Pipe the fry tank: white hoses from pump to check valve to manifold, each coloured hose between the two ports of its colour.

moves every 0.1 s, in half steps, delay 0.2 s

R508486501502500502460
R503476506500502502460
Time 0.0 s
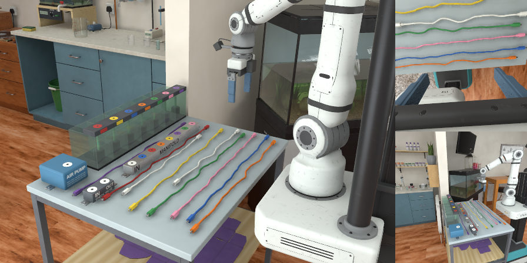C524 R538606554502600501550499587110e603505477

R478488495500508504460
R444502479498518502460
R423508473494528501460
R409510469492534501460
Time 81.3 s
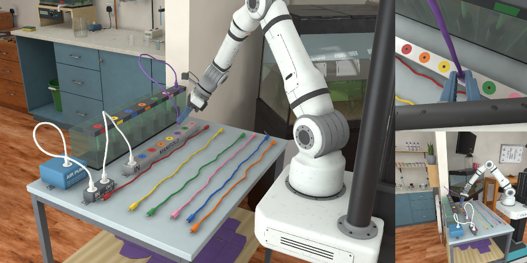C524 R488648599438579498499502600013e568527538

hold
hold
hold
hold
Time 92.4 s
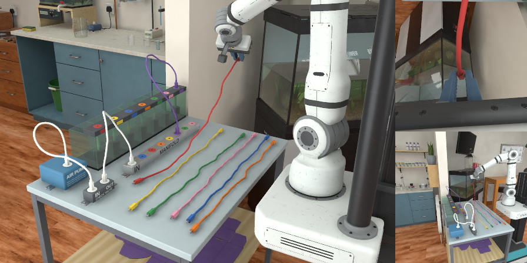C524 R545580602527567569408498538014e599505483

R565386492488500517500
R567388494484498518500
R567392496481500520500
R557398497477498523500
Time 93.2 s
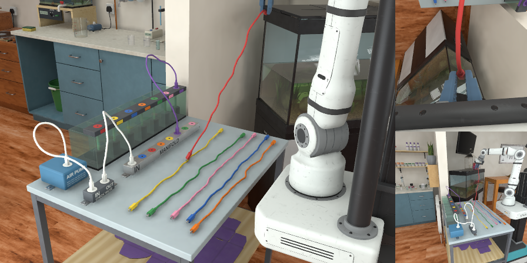C524 R563539599506587549410483540014e602506473

R432496466465496522500
R414516461468496518500
R408526459472496517500
R405534456478496513500
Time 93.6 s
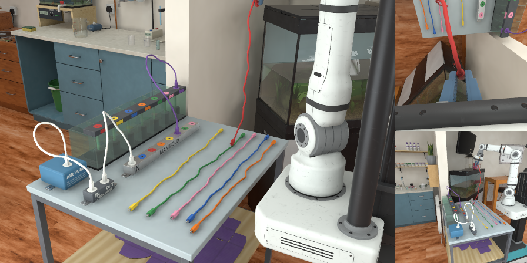C524 R549537593492596528412480543014e600505481

R405536454480496512500
R405536454482496512500
R409540455484496512500
R411542453485498510500
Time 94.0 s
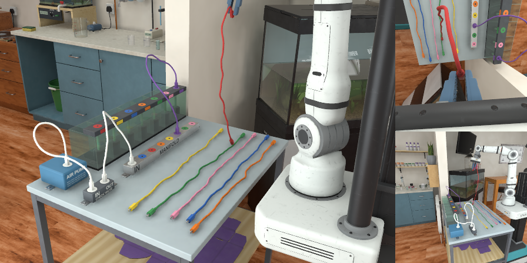C524 R527546585484598513412480544014e597505487

R413542451485498508500
R415546451485498508500
R417550452485498508500
R422552448485498506500
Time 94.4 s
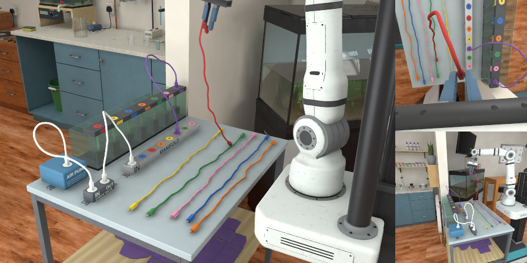C524 R507558578480598501412482545014e591506493

R424554448485498504500
R426558447483498504500
R430560445483498504500
R434564444481500504500
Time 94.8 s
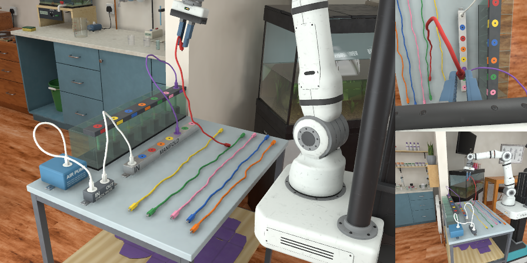C524 R487571571477597490412484545014e582508501

R437566442482500502500
R440570442480500500500
R445574441478500497500
R449576439478500497500
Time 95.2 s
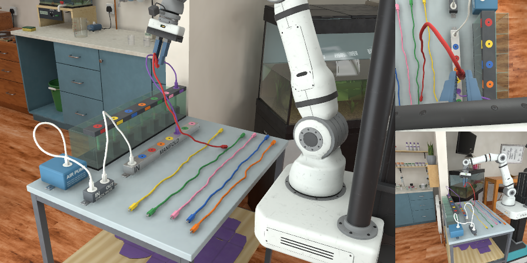C524 R467585564475595480413487547014e569513508

R453580436476500497500
R458582432474500495500
R464588431471500492500
R470590428467500492500
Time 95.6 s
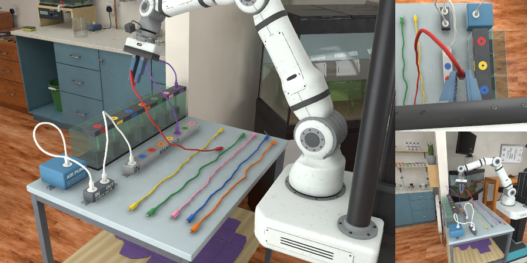C524 R449599558473591468413490548014e554521515

R479594425463502489500
R491592424461502487500
R507590426460502485500
R530580431464502484500
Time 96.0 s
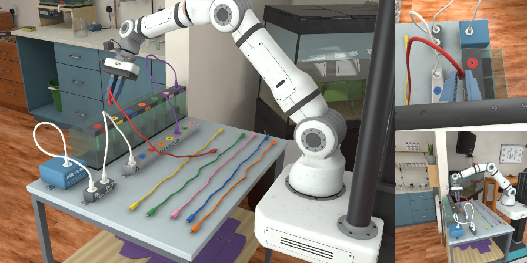C524 R431613552471583453413497549014e538536522

R550568438472502483500
R567546442
hold
hold
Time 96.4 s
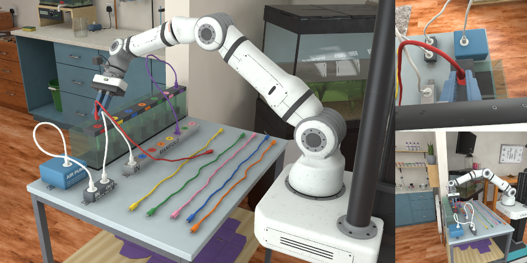C524 R423623550470577444413501549014e531545526

hold
hold
hold
hold
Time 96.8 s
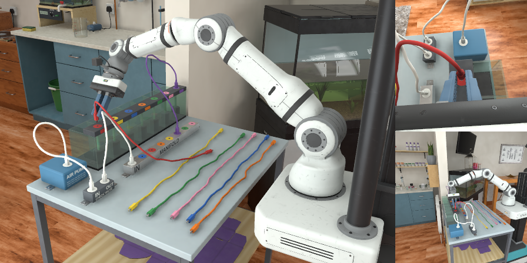C524 R423622550469577444413501549014e531545526

R585526444
hold
hold
hold
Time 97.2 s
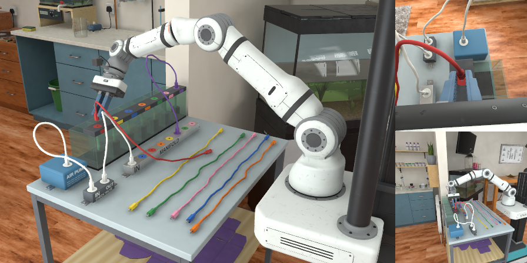C524 R424623549470577444413501549014e531545526

hold
R581524445484500480500
hold
hold
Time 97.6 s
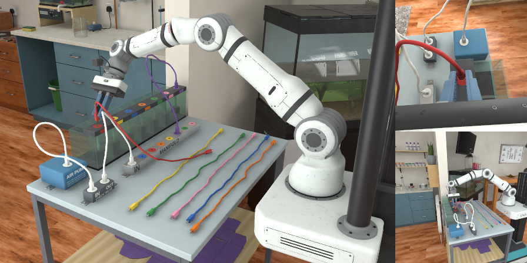C524 R424622549470577444413501549014e531545526

R581526445
hold
R579528445
R579532445482502482500
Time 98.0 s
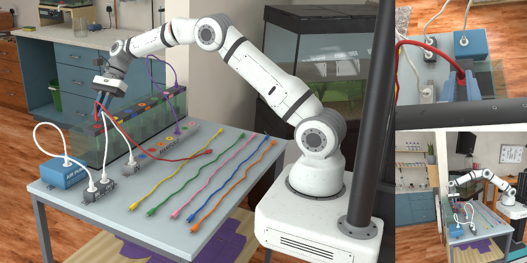C524 R424623550470577444413501549014e531545526

R579536445
R581536447482500482500
R581536447
R581536445
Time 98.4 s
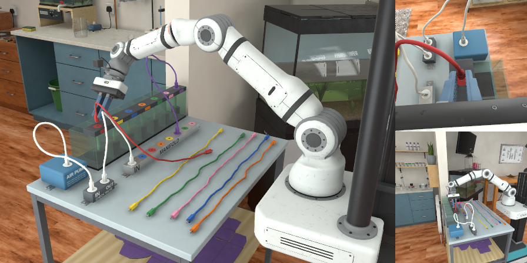C524 R424624550469576443413501549014e531546526

R581536443
R581536443
R579536445
R579538445
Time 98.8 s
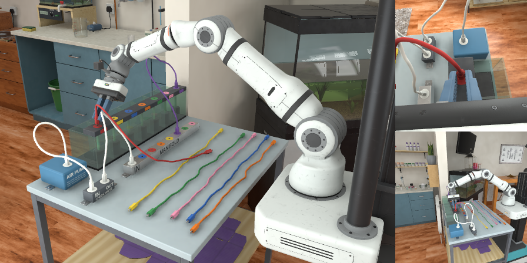C524 R424626550469576443413501549014e531547527

R579540445
R579544445
R579546445
R579548445
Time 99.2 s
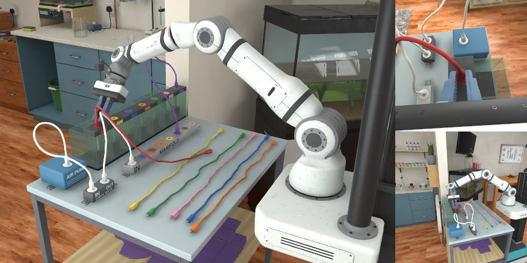C524 R424627550468575442413501549014e530547527

R579546445
hold
hold
hold
R579536445
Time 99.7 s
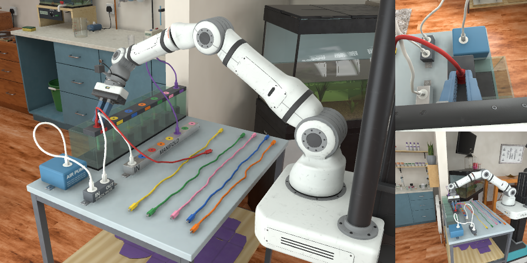C524 R424628550468575442413501549014e530548527

R579534445487500478512
R579532445
hold
hold
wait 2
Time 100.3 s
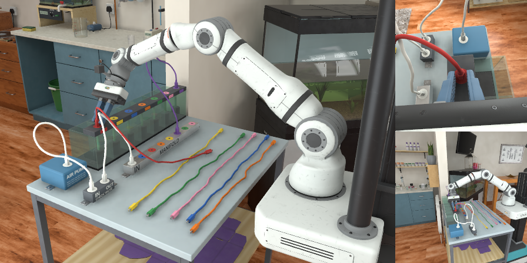C524 R423629550468575442413501549026e530548527

hold
hold
R592508459487502478500
R602488474491502475500
R615474486500502468500
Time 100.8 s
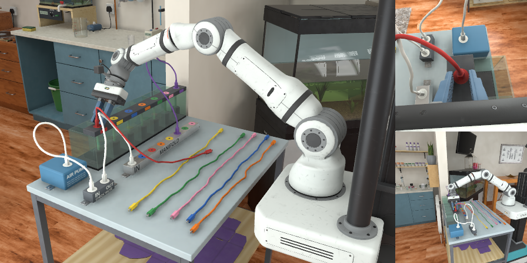C524 R424629550469576443413501549026e530547527

R622476487511504461500
R629482483517506456500
R635490482519506456500
R640502477519504456500
